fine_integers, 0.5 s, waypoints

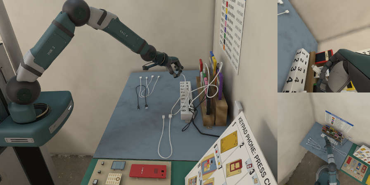R 634 410 132, 50 -4 -86, 45 87 22, 0, tips 18 36 107, 19 50 108, 7 45 63. Base. Camera 611 -655 606, -17 87 -46, 99 13 -11
63350,41010,13237,6864,25277,1259,0,1753,3565,10651,1931,4953,10812,684,4493,6307,0,0,0

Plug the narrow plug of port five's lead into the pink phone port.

68005,35559,18682,2428,21144,-489,0,1857,4532,10129,2191,4040,10166,676,4508,6340,0,0,0
